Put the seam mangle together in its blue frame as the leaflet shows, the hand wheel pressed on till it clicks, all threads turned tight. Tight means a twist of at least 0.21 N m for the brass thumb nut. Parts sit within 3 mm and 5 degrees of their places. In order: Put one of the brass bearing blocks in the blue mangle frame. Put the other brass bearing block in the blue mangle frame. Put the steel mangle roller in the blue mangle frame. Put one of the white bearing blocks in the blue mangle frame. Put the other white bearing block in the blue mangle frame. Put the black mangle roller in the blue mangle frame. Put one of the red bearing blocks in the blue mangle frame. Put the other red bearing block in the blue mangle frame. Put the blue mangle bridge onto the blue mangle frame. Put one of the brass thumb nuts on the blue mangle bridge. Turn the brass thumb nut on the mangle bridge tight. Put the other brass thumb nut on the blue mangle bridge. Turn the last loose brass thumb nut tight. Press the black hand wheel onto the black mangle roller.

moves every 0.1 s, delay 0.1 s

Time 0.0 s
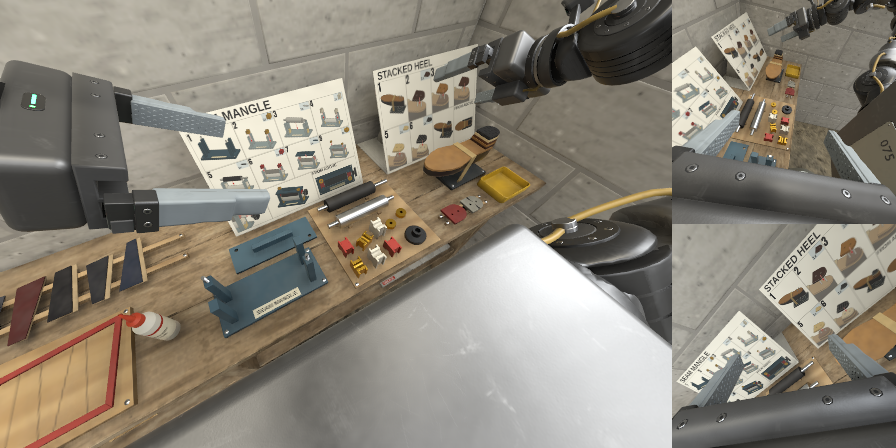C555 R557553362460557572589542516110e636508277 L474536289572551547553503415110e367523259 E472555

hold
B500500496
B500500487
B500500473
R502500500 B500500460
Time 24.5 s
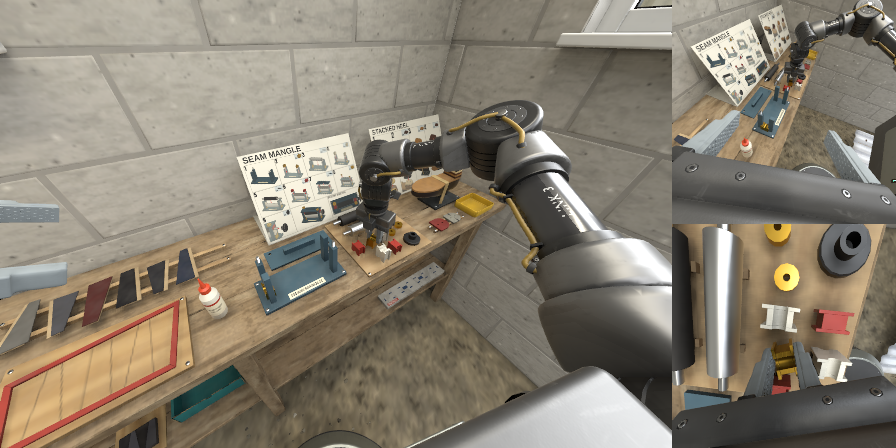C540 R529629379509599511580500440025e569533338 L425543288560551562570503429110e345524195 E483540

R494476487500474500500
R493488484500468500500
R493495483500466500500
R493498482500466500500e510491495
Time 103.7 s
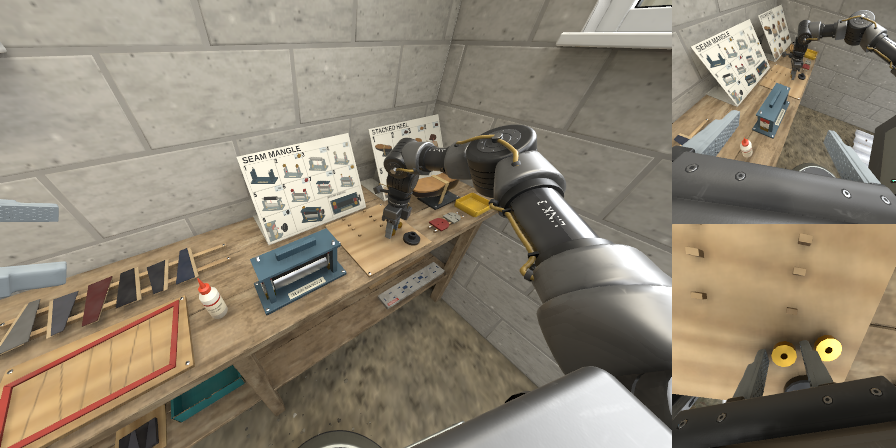C540 R547638392500600500559501581041e572546340 L425543288560551562570503429110e345524195 E483540

hold
hold
R501500500500501500460
R501500500500501500460
R500499500500500500460
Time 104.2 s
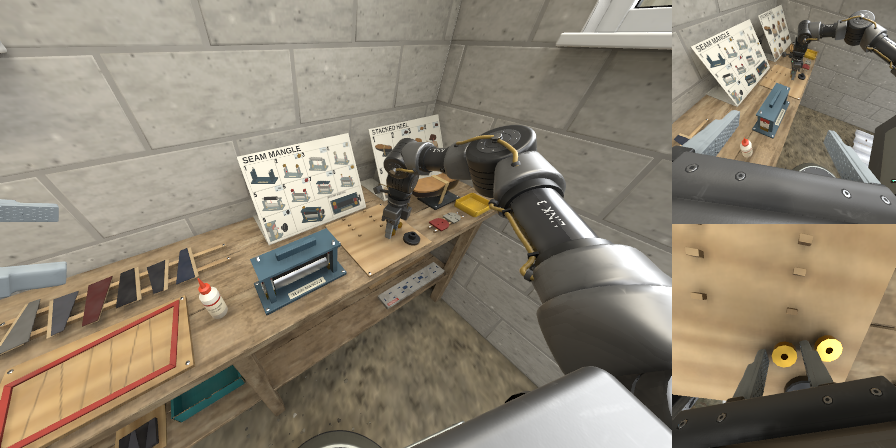C540 R547638392500600500559500581039e573546340 L425543288560551562570503429110e345524195 E483540

R500499500500500500461
hold
R500500500
R500495500
R500487500
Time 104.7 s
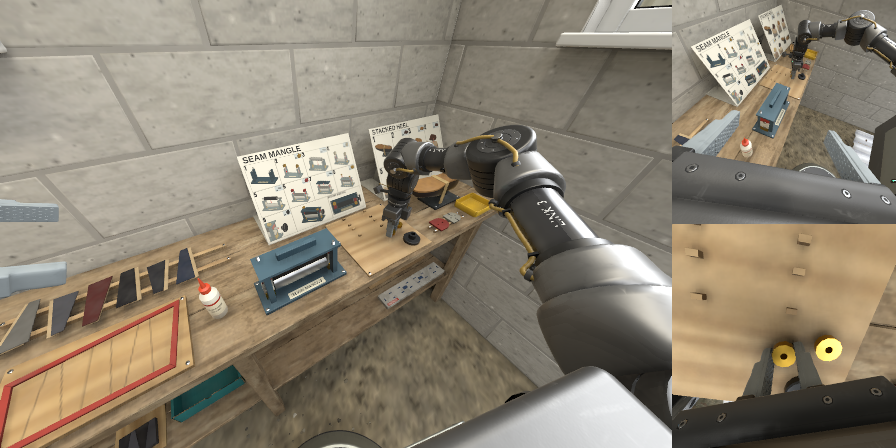C540 R547637392500600500559500581027e572546340 L425543288560551562570503429110e345524195 E483540

R496475501501498500500
R490464502500496500500
R480458497500491500500
R468460488500484499500
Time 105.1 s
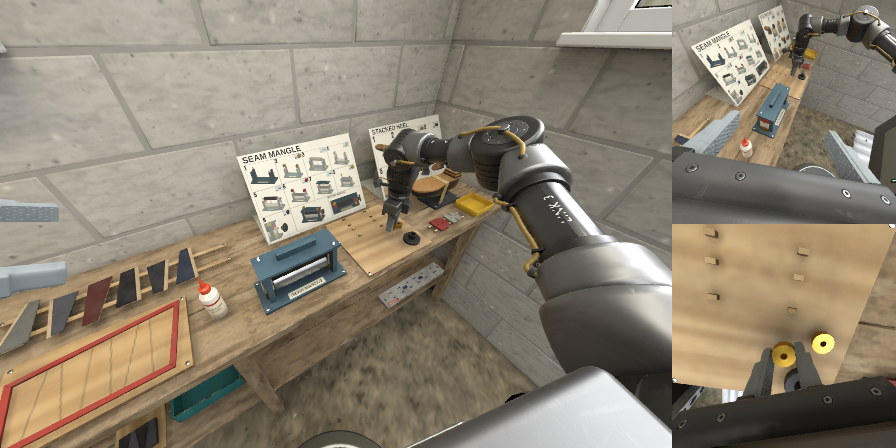C540 R545629393500600500557500582027e572541340 L425543288560551562570503429110e345524195 E483540

R459464479500478499500
R456467475499476500500
R455468474499475500500
R455469473500475500500
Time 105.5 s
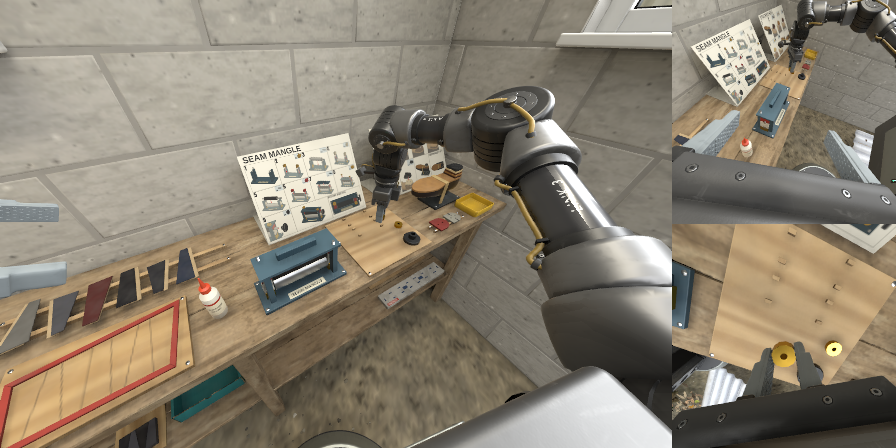C540 R532615387500600500535500594027e567530338 L425543288560551562570503429110e345524195 E483540

R455469473500474500500
R454470472499474500500
R454474472499474500500
R452477472499473500500
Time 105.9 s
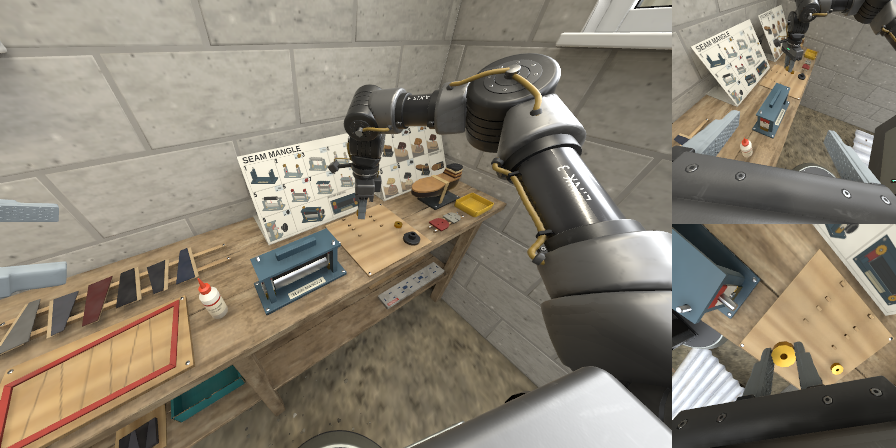C540 R514603377500600500502500600027e558521335 L425543288560551562570503429110e345524195 E483540

R451480472500473500500
R450483470500472500500
R449487470500471501500
R448491470499471501500
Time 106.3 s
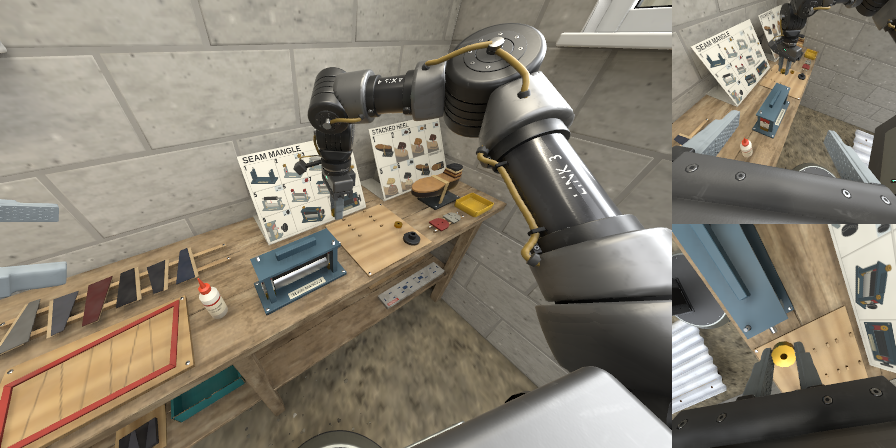C540 R493595364501600500461500592027e542513330 L425543288560551562570503429110e345524195 E483540

R448496470499471500500
R448500470500471500500
R449503469500471500500
R449504469500471501500
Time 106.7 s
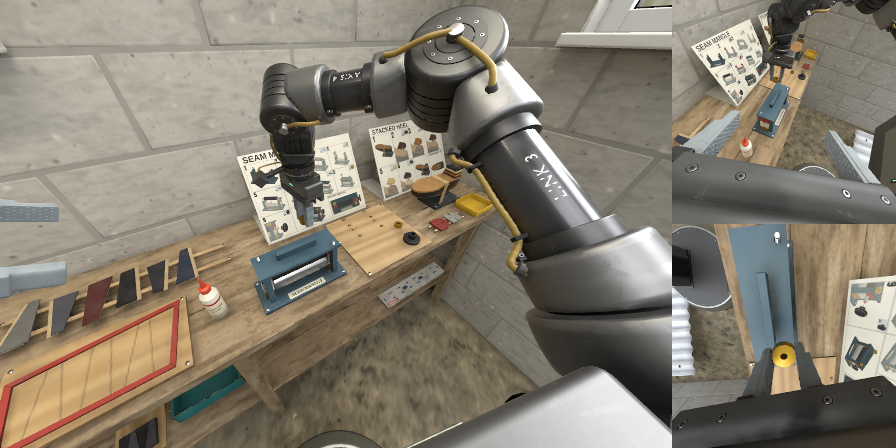C540 R473594353501600500429501570027e526511324 L425543288560551562570503429110e345524195 E483540

R449506470500471501500
R449507470500471501500
R459511476500477500500
R473517484500485500500
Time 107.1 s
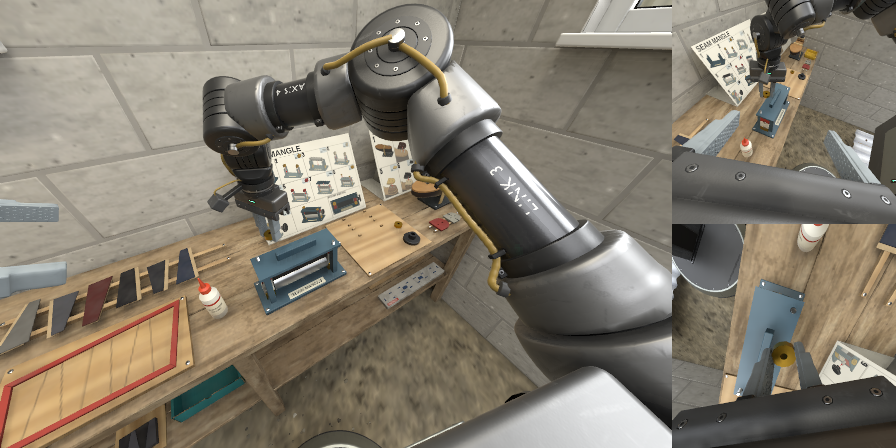C540 R453596341500600500408500538027e509513316 L425543288560551562570503429110e345524195 E483540

R487517493500493500500
R497510498
hold
hold
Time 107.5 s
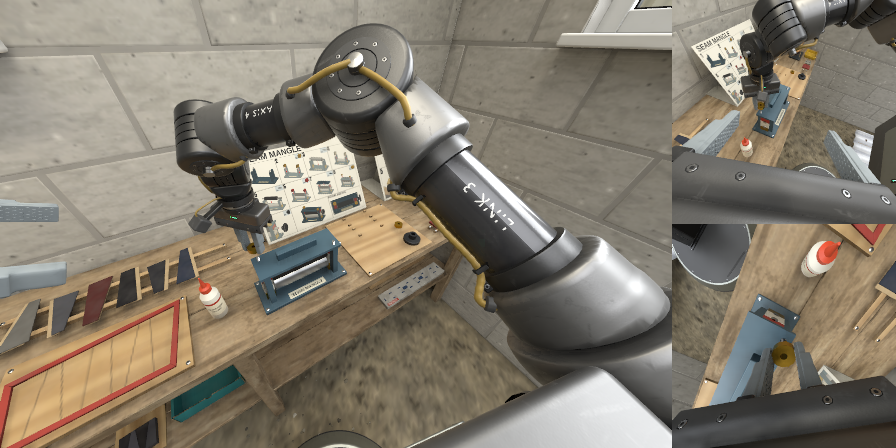C540 R448601338500600500404501529027e506515315 L425543288560551562570503429110e345524195 E483540

hold
hold
hold
R501507501500499500500
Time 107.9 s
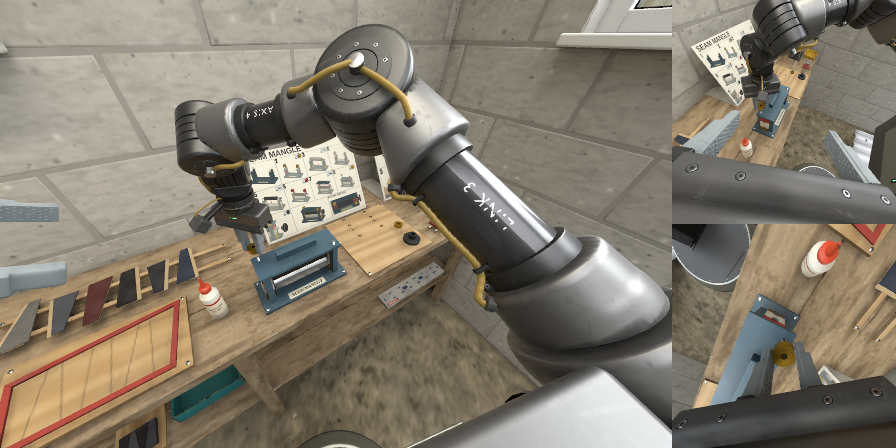C540 R448601338500600500404500529027e506515316 L425543288560551562570503429110e345524196 E483540

R501514501
R501516501
R500512501
R500508500
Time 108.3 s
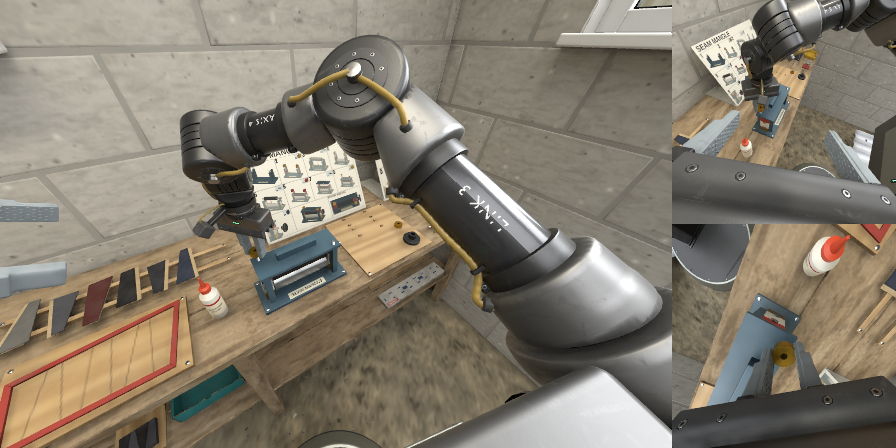C540 R448606339500600500404500528027e506518317 L425543288560551562570503429110e345524195 E483540

R500507499
R500505500
hold
hold
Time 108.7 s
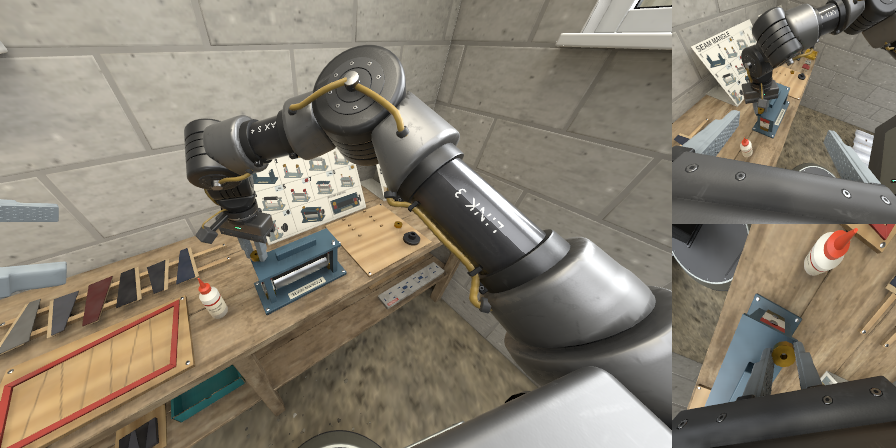C540 R448608338500600500404500528027e506519318 L425543288560551562570503429110e345524195 E483540

R500501501500521501500
R500501501500543501500
R500501501500557500500
R500501501500558500500
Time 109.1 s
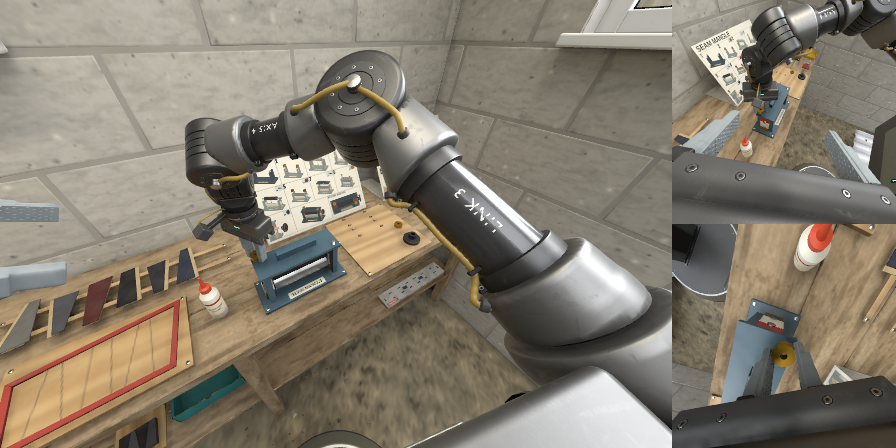C540 R448608338500600500419500559027e506522319 L425543288560551562570503429110e345524196 E483540

R500501501501559501500e502507505
R500501501501559500500e500502501
R500501501500559500500e501500500
R500501501500559500500e500500500
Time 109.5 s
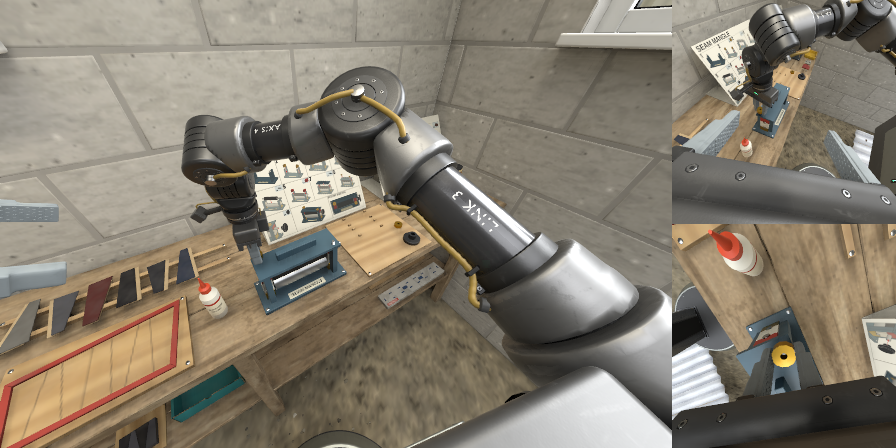C540 R448608338500600500483500599027e506524320 L425543288560551562570503429110e345524196 E483540

R500501501501559500500e500500500
R500501501501559500500e500501501
R500501501500558500500e500502501
R500501501500558500500e500499499
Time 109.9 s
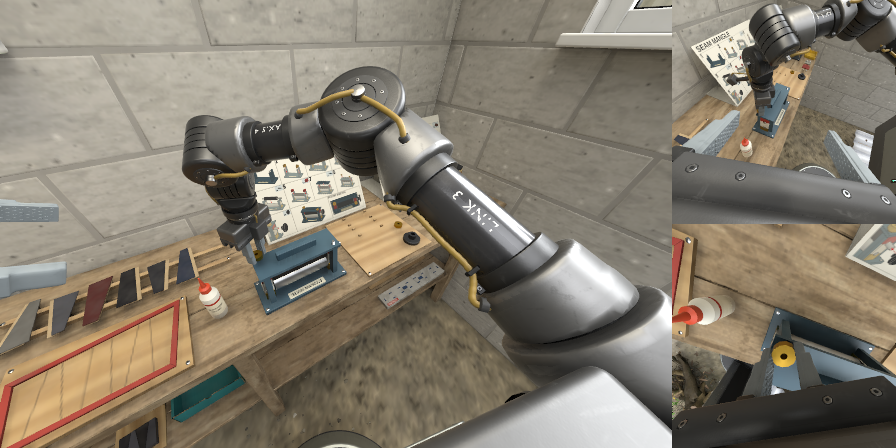C540 R448608338500600500549500587027e506524321 L425543288560551562570503429110e345524196 E483540

R500501501500558500500
R500501501500559500500e500502501
R500501501500559500500e500499500
R500501501500559500500e499496498
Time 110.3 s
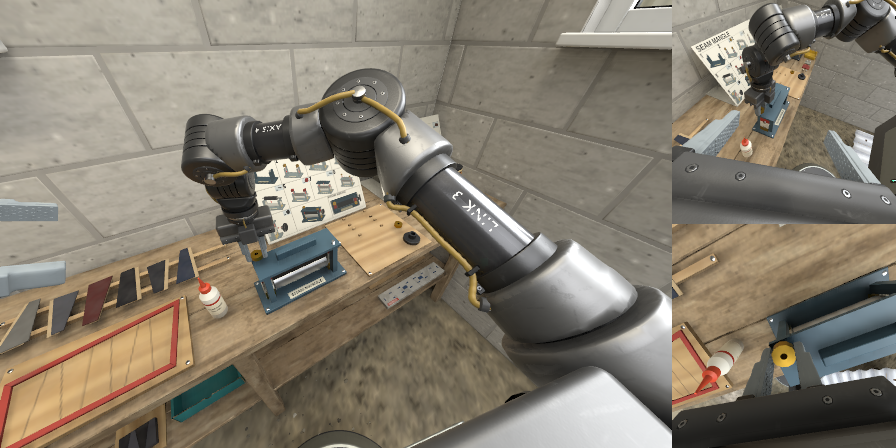C540 R448608338500600500596500528027e507525321 L425542288560551562570503429110e345524196 E483540

R500501501500559500500e499499499
R500501501500558500500e500501500
R500501501500559500500e500500500
R500501501500559500500
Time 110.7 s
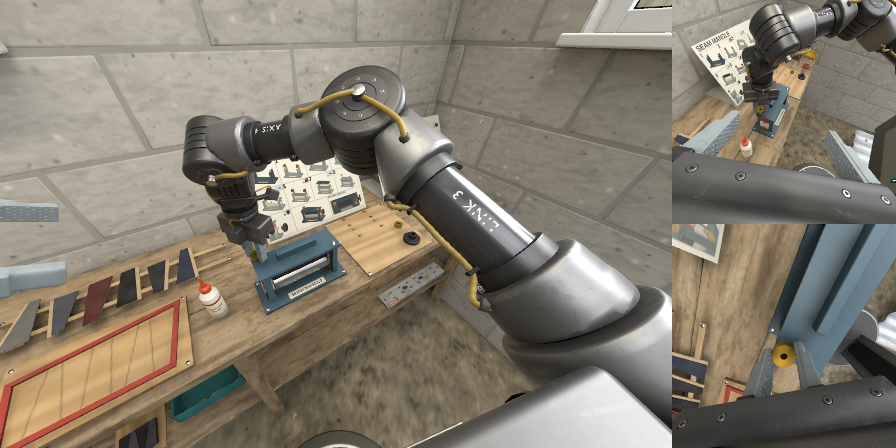C540 R448608338500600500583500445027e507524320 L425543288560551562570503429110e345524196 E483540

R500501501500558500500e500502501
R500501501500558500500e501500500
R500501501500558500500e500498499
R500501501500558500500e500500500
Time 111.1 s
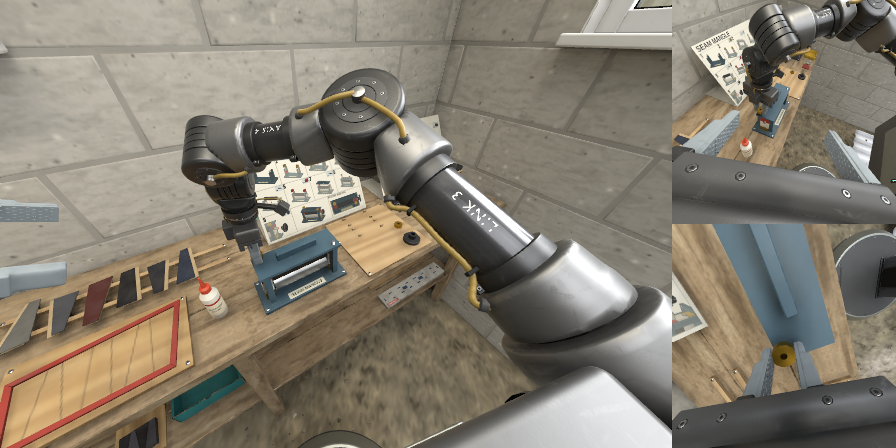C540 R448608339500600500530500405027e507524321 L425543288560551562570503429110e345524196 E483540

R500501501500558500500e500500500
R500501501500558500500e501502501
R500501501500558500500e502502501
R500501501500555500500
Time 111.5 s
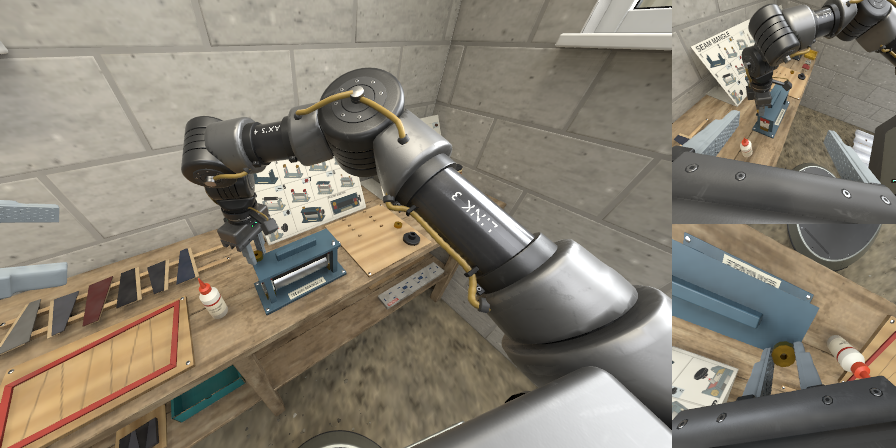C540 R448608339500600500446500416027e506525321 L425543288560551562570503429110e345524196 E483540

R500501501500537500500e502504502
hold
hold
R500501501500500500500
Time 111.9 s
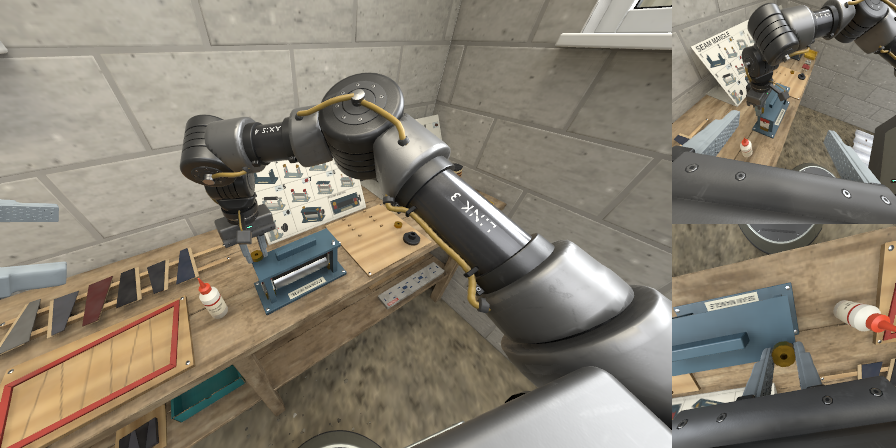C540 R448608339500600500416500445027e506526321 L425543288560551562570503429110e345524196 E483540

hold
hold
R500500500
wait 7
R500500500500500500510
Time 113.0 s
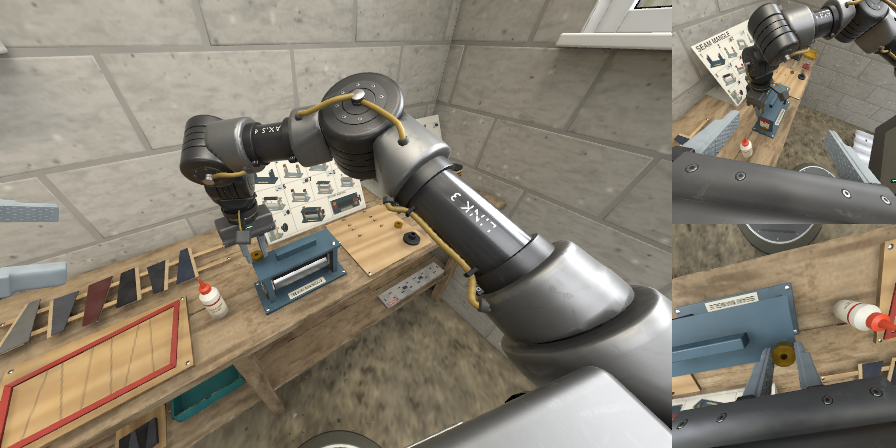C540 R448608338500600500416500445027e506525321 L425543288560551562570503429110e345524195 E483540

hold
hold
hold
R501500500500495500500
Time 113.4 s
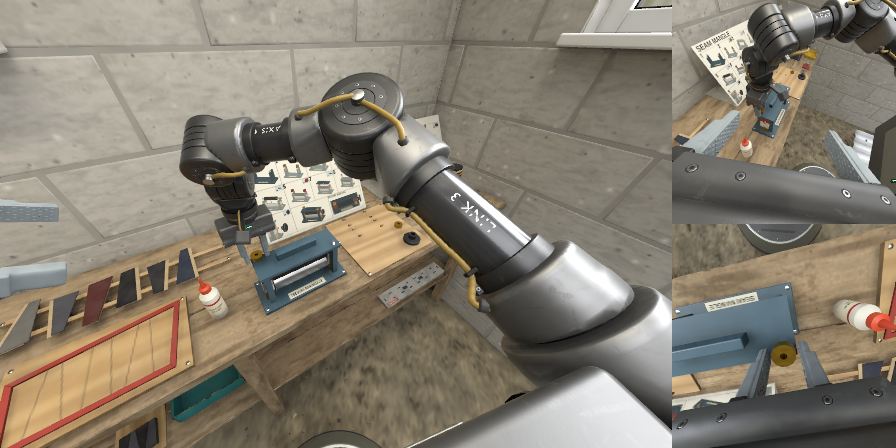C540 R448608338500600500416500445037e506526321 L425543288560551562570503429110e345524195 E483540

R501501500500476500500
R500501501500455500500
R500500500500442500500
R500500500500439500500e500484492
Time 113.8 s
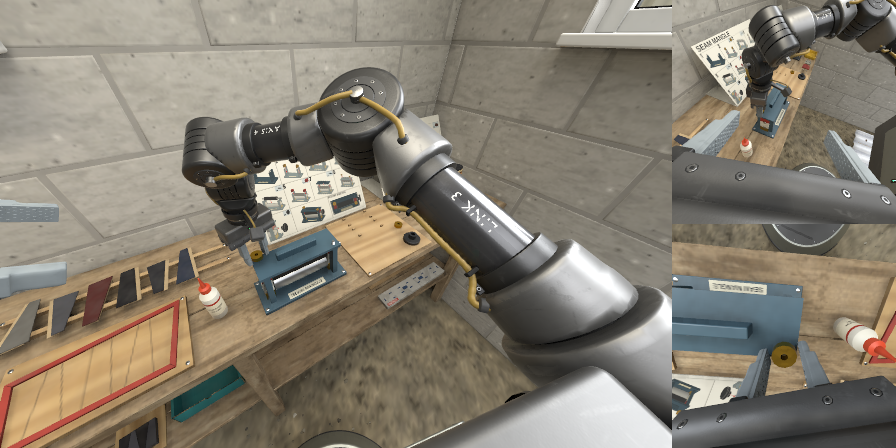C540 R448608339500600500452500412037e506523320 L425543288560551562570503429110e345524195 E483540

R501500500500440500500
R501499500500440500500
R500499500500440500500
R500500500500440500500e500496497
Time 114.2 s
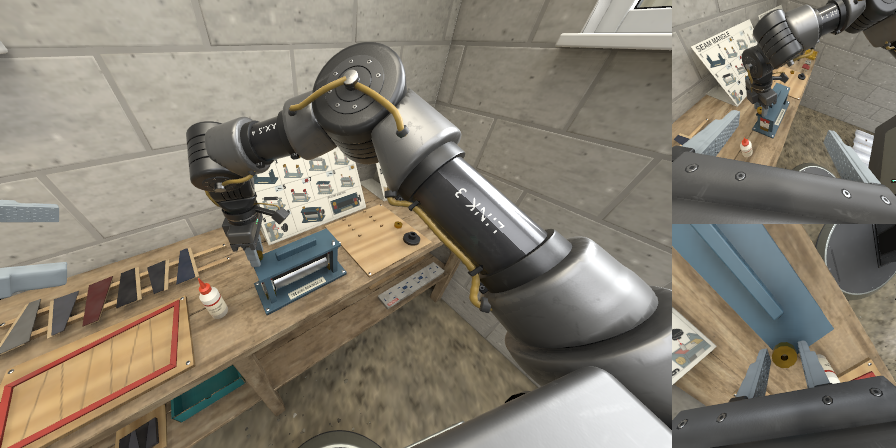C540 R448608339500600500530500404037e506518316 L425543288560551562570503429110e345524195 E483540

R500500500500440500500e500500500
R500500500500439500500e501501501
R500500501500440500500e500500500
R501500500500440500500e500499500
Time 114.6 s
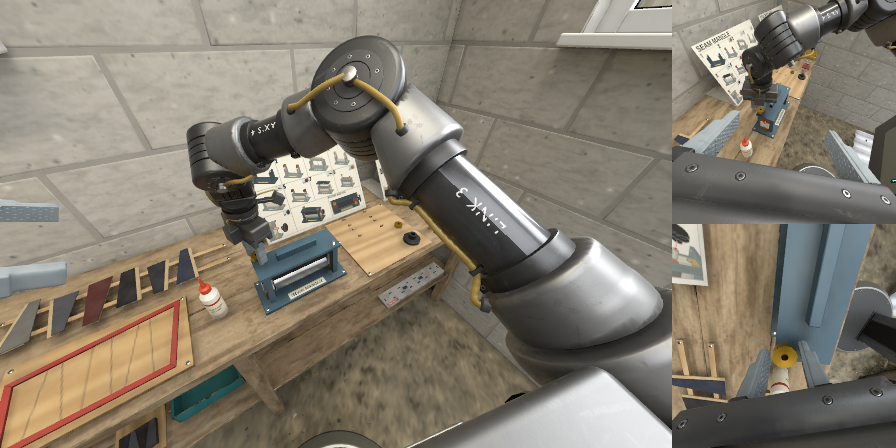C540 R448608339500600500590500455037e506518316 L425543288560551562570503429110e345524195 E483540

R500500500500440500500e501501501
R500500500500439500500e501500500
R500500500500439500500e500500499
R501499500500440500500e500498499
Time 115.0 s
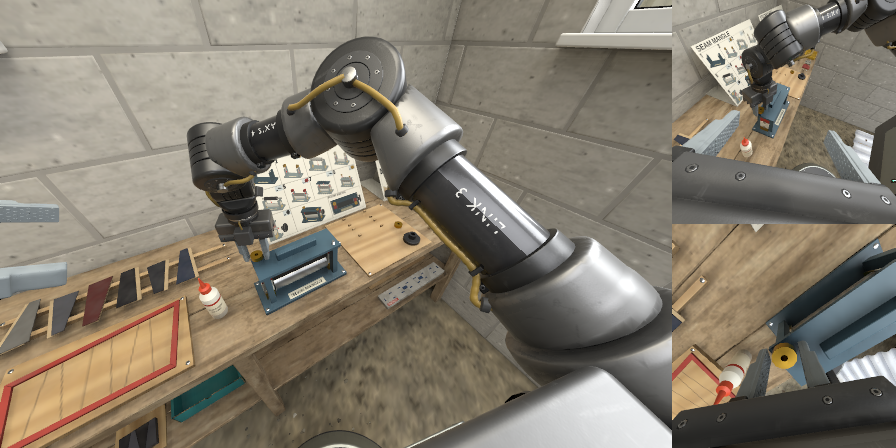C540 R448608339500600500594500534037e506517316 L425543288560551562570503429110e345524195 E483540

R500499499500440500500e501499500
R500500500500439500500e500499500
R500501500500439500500e500502501
R500500500500440500500e501500500
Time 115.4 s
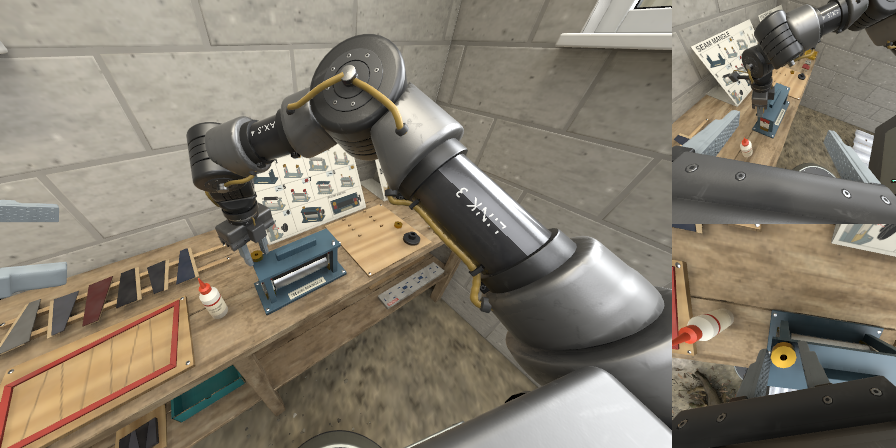C540 R448609339500600500541500591037e505517316 L425543288560551562570503429110e345524195 E483540

R500500500500440500500e501500500
R500499500500439500500e500500500
R500500500500439500500
R500500500500440500500e500500500
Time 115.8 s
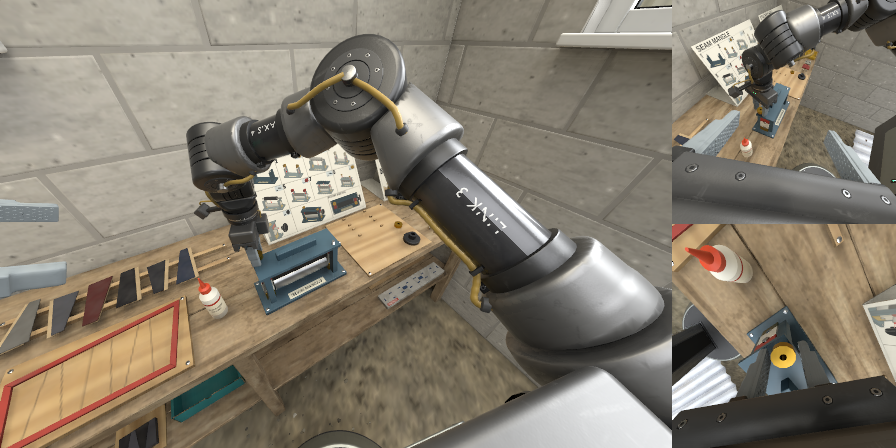C540 R448608339500600500463500593037e505517316 L425543288560551562570503429110e345524195 E483540

R501500500500439500500e501500501
R501500500500445500500e501503503
R501500500500464500500
R500500500
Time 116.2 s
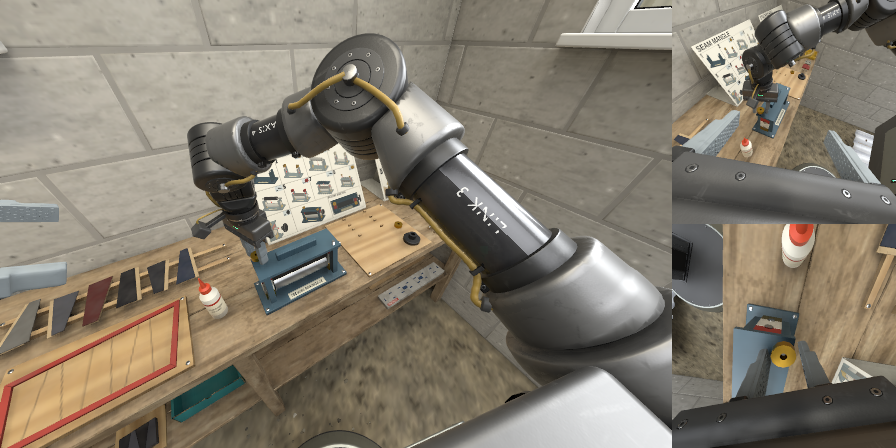C540 R448608339500600500412500548037e506517316 L425543288560551562570503429110e345524195 E483540

R500499500500497500500
hold
R500500500500500500463
hold
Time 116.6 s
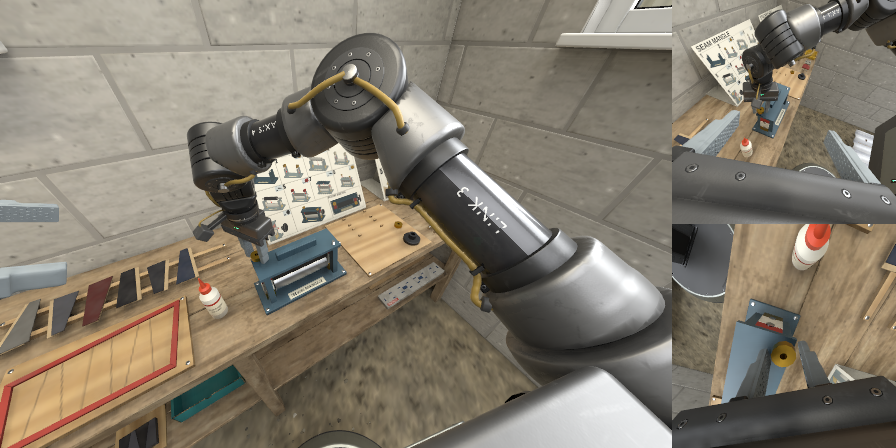C540 R448608339500600500411500545037e506517316 L425543288560551562570503429110e345524195 E483540

hold
hold
hold
R500500500500514500500
R500500500500535500500
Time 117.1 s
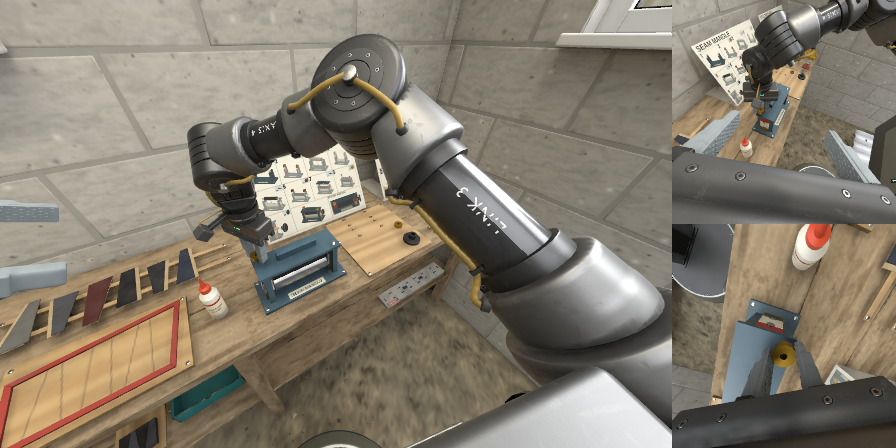C540 R448608339500600500411500546028e506518316 L425543288560551562570503429110e345524195 E483540

R500500500500552500500
R500500500500559500500
R499500500500560500500
R499500500500561500500
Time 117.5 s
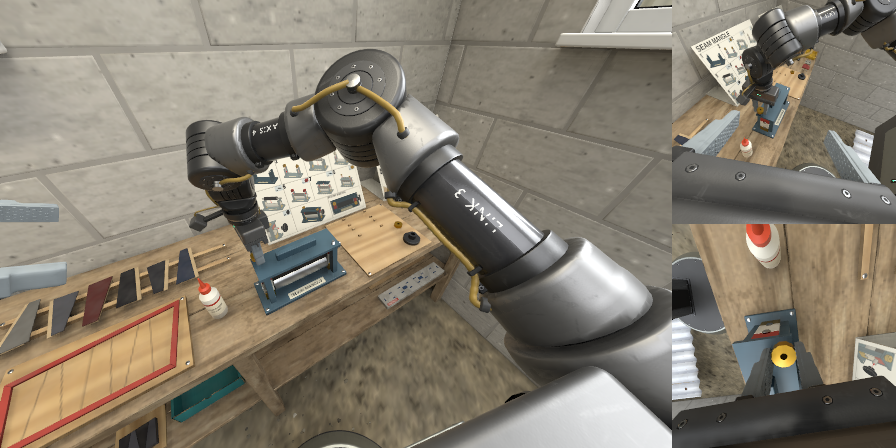C540 R448608338500600500458500591028e506522319 L425543288560551562570503429110e345524195 E483540

R499500500500560501500e501509505
R499500501500560501500e501503502
R499500501500560501500e502499501
R499500501500560500500e500500500
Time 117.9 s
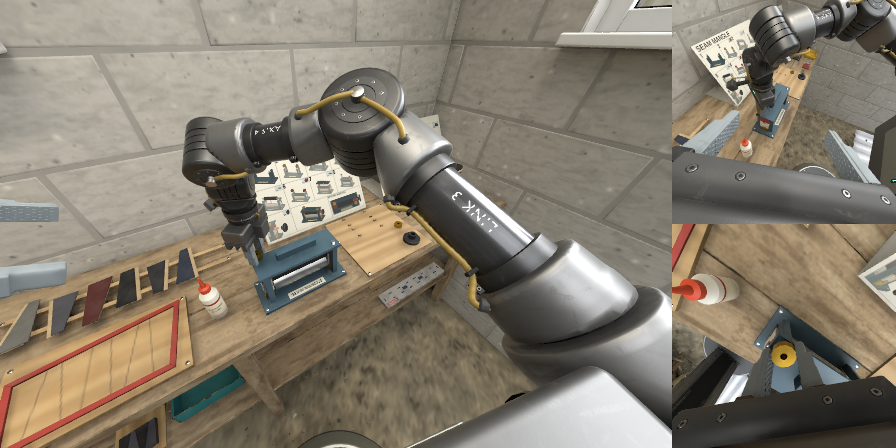C540 R448608338500600500536500593028e506524320 L425543288560551562570503429110e345524196 E483540

R499500501500560500500e500500500
R499500501500560500500e501500500
R499500502500560500500e500501500
R500500502501561500500e502501501
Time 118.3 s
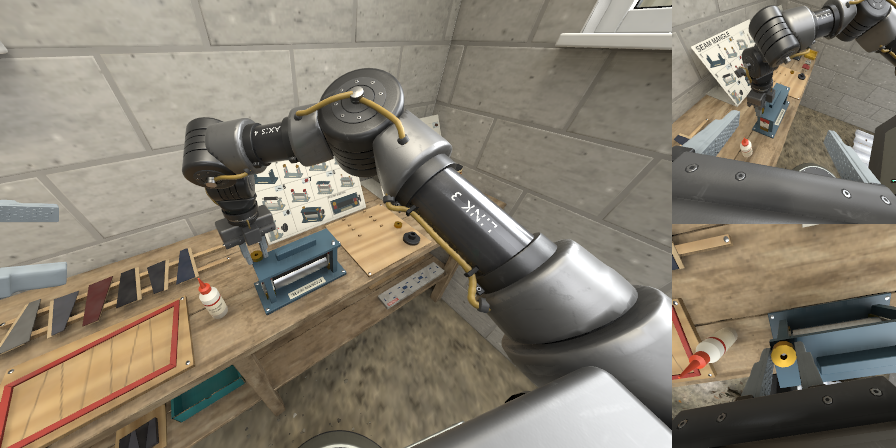C540 R448609338500600500592500540028e506525320 L425543288560551562570503429110e345524196 E483540

R500500502501560500500e501499500
R500500502500560500500e501499500
R500500502500560500500e500500500
R500500502501560500500e500500500
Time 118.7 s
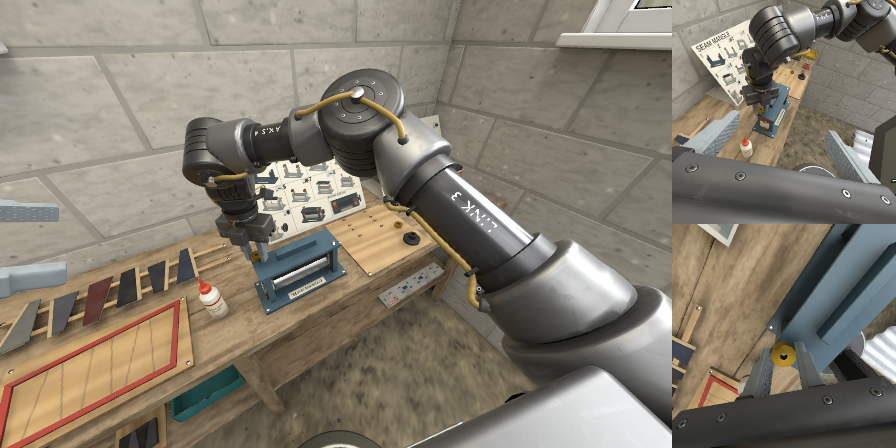C540 R448609338500600500596500472028e506525321 L425543288560551562570503429110e345524196 E483540

R501500502501561500500e500499500
R501500502500561500500e501499500
R501500501500560500500e501499500
R501500501500560500500e500500500
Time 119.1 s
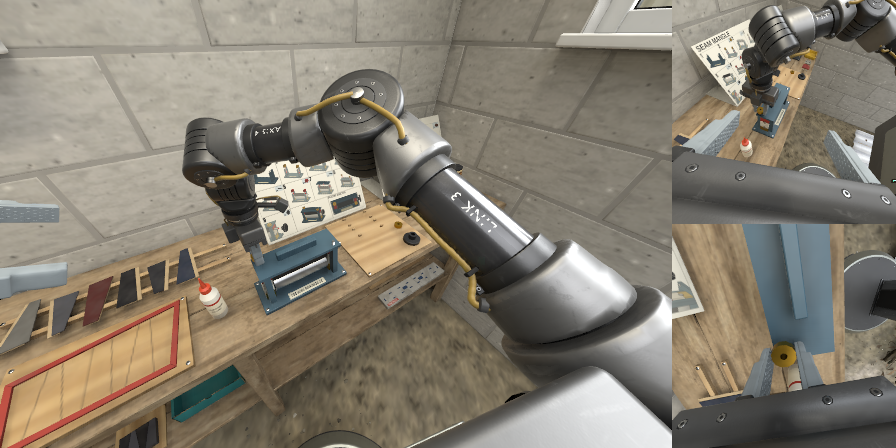C540 R448609338500600500538500408028e507525321 L425543288560551562570503429110e345524196 E483540

R501500501500560500500e500502501
R501500501500560500500e500500500
R501500501500560500500e500499500
R501500500500560500500
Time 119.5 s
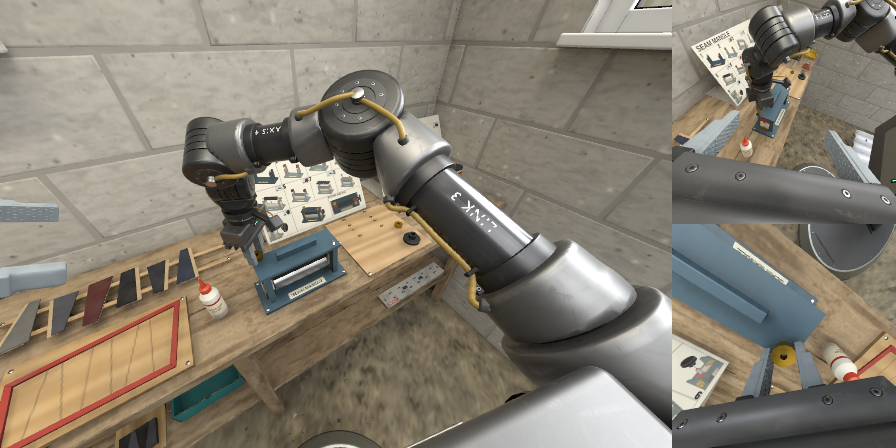C540 R448609338500600500470500405028e507525321 L425543288560551562570503429110e345524195 E483540

R501500500500545500500e500504502
R501500500500524500500
hold
hold
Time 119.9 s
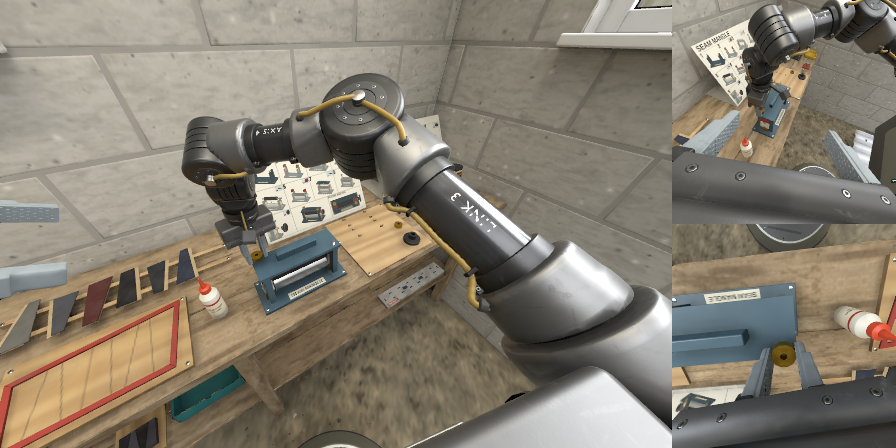C540 R448609338500600500421500439028e507526321 L425543288560551562570503429110e345524195 E483540

hold
R501500500500500500500
R501500500500500500510
R501500500500500500508
hold
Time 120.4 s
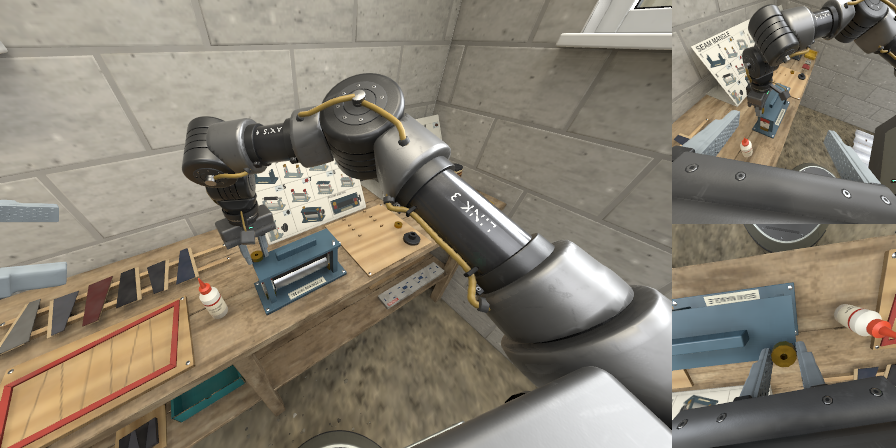C540 R448609339500600500421500439038e507526321 L425543288560551562570503429110e345524195 E483540

hold
hold
R500500500500486500500
R500500500500464500500
R500500500500447500500
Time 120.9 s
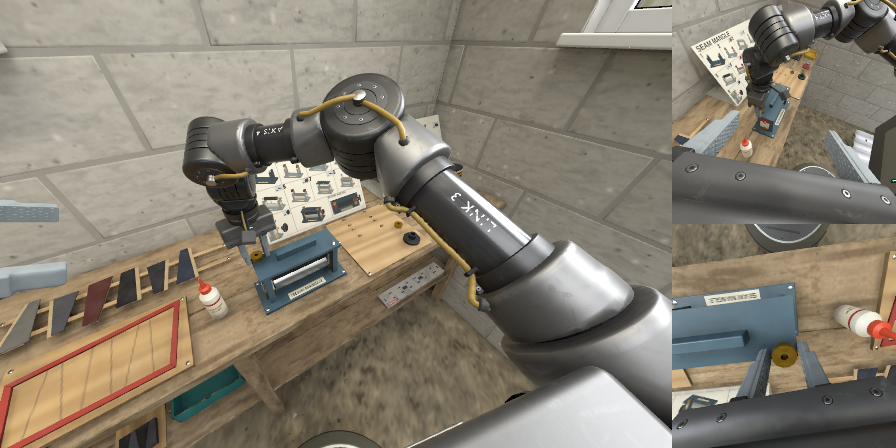C540 R448609339500600500424500435036e507526321 L425543288560551562570503429110e345524195 E483540

R500499499500441500500
R500499499500439500500e498484491
R500500500500439500500
R501500500500439500500
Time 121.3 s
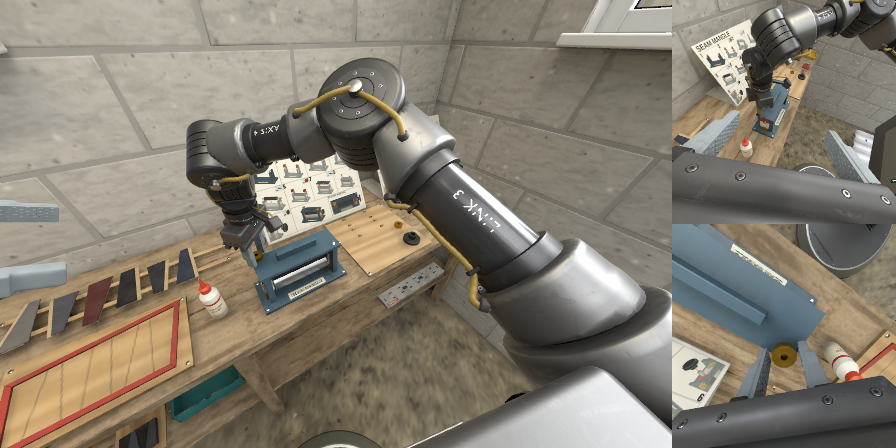C540 R448609338500600500487500401036e506521319 L425543288560551562570503429110e345524195 E483540

R500499500500440500500e499493495
R500499500500440500500e500497498
R500500501501440500500e501499500
R500500500500439500500e501500500
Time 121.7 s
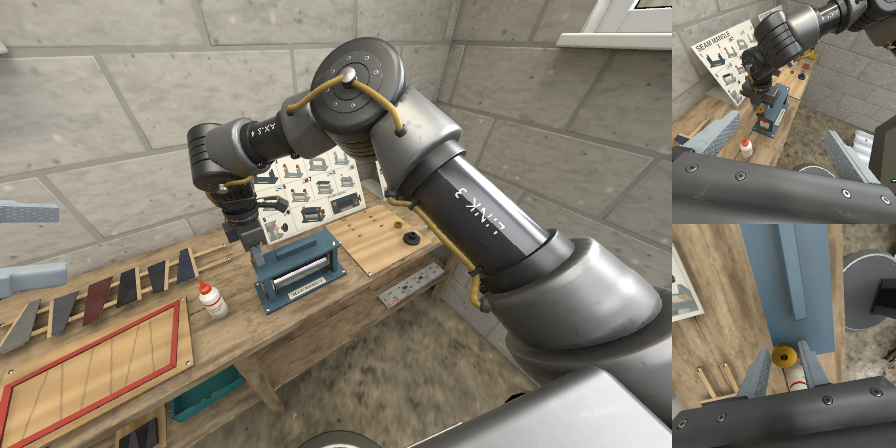C540 R448609339500600500570500429036e505518316 L425543288560551562570503429110e345524195 E483540

R500500500500439500500e501501501
R500500500500439500500e501500500
R501500500500440500500e501499500
R501500500500440500500e501499500
